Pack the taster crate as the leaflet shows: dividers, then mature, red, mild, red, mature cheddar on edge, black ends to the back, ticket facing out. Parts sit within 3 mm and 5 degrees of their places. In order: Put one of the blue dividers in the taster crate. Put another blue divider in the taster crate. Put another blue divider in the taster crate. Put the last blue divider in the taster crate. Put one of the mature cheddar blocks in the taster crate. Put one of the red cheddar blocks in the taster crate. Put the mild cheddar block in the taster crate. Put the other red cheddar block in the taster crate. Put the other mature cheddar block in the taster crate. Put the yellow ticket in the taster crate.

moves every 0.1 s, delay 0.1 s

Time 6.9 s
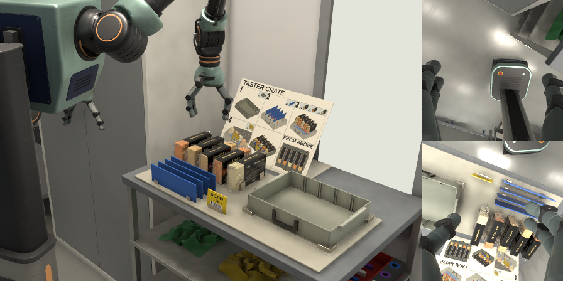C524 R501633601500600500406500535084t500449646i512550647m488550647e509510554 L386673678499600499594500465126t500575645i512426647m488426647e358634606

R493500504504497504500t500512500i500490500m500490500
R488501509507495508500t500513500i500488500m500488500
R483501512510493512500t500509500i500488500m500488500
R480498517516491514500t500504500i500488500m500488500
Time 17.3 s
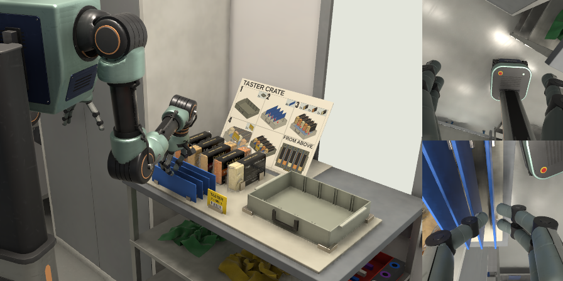C524 R471690621484597520431503428011t500485645i512513646m488513646e453642535 L386673678499600499594500465126t500575645i512426647m488426647e358634606

R499511499
R500505499
hold
hold
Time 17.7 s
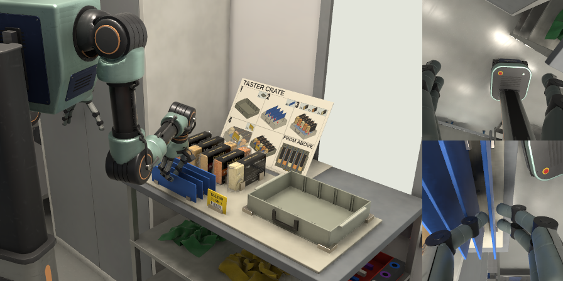C524 R471694620484597520431504428011t500485645i512513646m488513646e452643534 L386673678499600499594500465126t500575645i512426647m488426647e358634606

hold
Rt500505500i500495500m500495500
hold
Rt500505500i500495500m500495500
Rt500505500i500495500m500495500
Rt500501500i500499500m500499500
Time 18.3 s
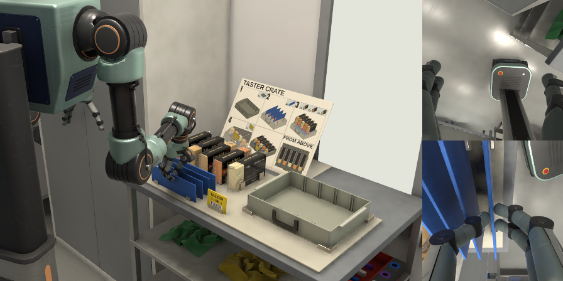C524 R471694620484597520431504428003t500489645i512509647m488509647e452643534 L386673678499600499594500465126t500575645i512426647m488426647e358634606

Rt500510495i500493496m500492496
Rt500519489i500485492m500485492
Rt500526484i500480489m500480489
Rt500524485
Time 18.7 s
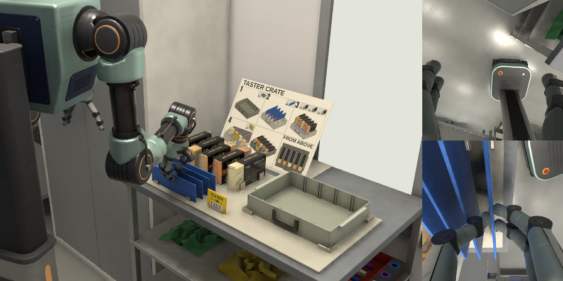C524 R471694620484597520431504428000t500491645i512508646m488508646e452643534 L386673678499600499594500465126t500575645i512426647m488426647e358634606

hold
R500495500m500480490
R500488500
R500474499
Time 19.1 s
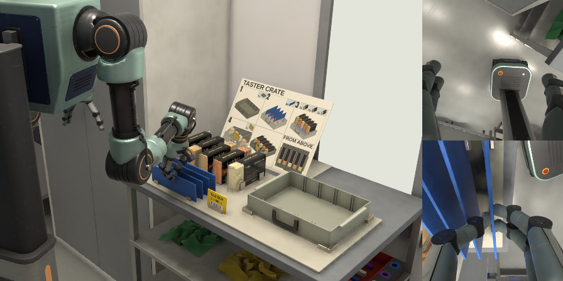C524 R471694620484597520431504428000t500492644i512507646m488507646e452643534 L386673678499600499594500465126t500575645i512426647m488426647e358634606

R500459499
R509450495500502500500
R524453489500505500500
R538462483499507500500
